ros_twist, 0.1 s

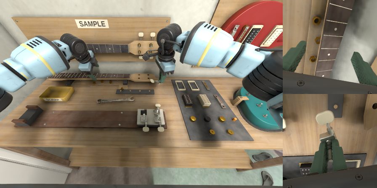R 618 -104 972, 8 -3 -100, 97 24 7, 10. L 723 287 947, 41 0 -91, 91 0 41, 85. Base. Camera 200 0 1296, 69 0 -72, 1 -100 0

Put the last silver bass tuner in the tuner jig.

right_twist: {linear: {x: -0.113, y: 0.074, z: -0.005}, angular: {x: 0.11, y: 0.27, z: -1.44}}
right_gripper: {position: 0.000}
left_twist: {linear: {x: 0.000, y: 0.000, z: 0.000}, angular: {x: 0.00, y: 0.00, z: 0.00}}
left_gripper: {position: 0.085}
cmd_vel: {linear: {x: 0.000, y: 0.000}, angular: {z: 0.00}}
